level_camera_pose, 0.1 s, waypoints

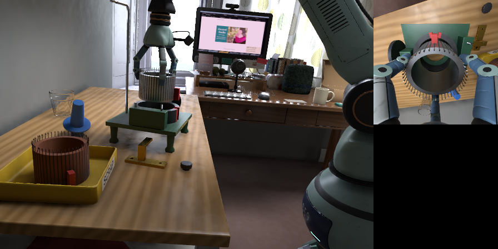R -79 126 857, 0 100 0, -68 0 -73, 103, tips 0 -61 147, 51 29 147, -52 29 147. Base. Camera 320, 3 30 95, 100 -8 0
R480532464500600500432500427103t500500500i500500500m500500500 B500500500

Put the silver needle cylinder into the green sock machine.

R480538464500600501432500427089t500527498i463479492m536479493
